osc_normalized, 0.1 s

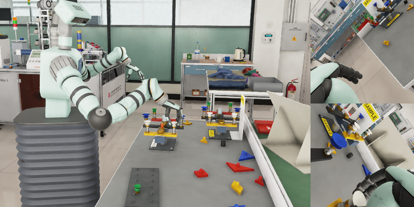R 532 -274 952, 8 -10 -99, 99 8 8, 13, tips 13 23 104, 21 49 105, 5 48 105. L 399 412 1038, 0 0 -100, -98 17 0, 81, tips 13 10 103, 18 -89 104, 3 -90 105. Base. Camera 252 -1683 1382, 13 96 -23, 99 -13 1

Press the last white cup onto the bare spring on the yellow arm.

[0.005, -0.001, -0.021, 0.000, 0.000, 0.000, 1.00, 0.000, 0.000, 0.000, 0.000, 0.000, 0.000, 0.000, 0.000, 0.000, 0.000, 0.000, 0.000, 0.000, 0.000, 0.000, -1.00, 0.000, 0.000, 0.000, 0.000, 0.000, 0.000, 0.000, 0.000, 0.000, 0.000, 0.000, 0.000]
